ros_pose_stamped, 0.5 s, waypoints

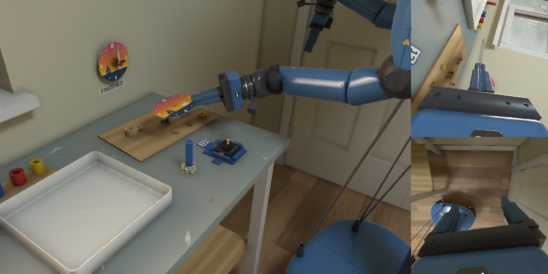R 546 -240 147, 16 5 -99, 43 -90 3, 94. L 467 408 136, 52 83 -22, 11 19 98, 0. Base. Camera -172 956 544, 63 -57 -53, -66 -75 2
right_pose: {position: {x: 0.5457, y: -0.2398, z: 0.1472}, orientation: {x: -0.972, y: -0.219, z: -0.085, w: 0.006}}
right_gripper: {position: 0.0940}
left_pose: {position: {x: 0.4671, y: 0.4083, z: 0.1361}, orientation: {x: 0.213, y: 0.750, z: 0.601, w: 0.175}}
left_gripper: {position: 0.0000}
base: {forward: 0.0000, left: 0.0000, turn_left: 0.000}

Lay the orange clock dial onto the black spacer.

right_pose: {position: {x: 0.5457, y: -0.2396, z: 0.1473}, orientation: {x: -0.972, y: -0.219, z: -0.085, w: 0.006}}
left_pose: {position: {x: 0.3659, y: 0.3278, z: 0.1076}, orientation: {x: 0.115, y: 0.767, z: 0.623, w: 0.098}}
base: {forward: 0.0001, left: 0.0000, turn_left: 0.000}
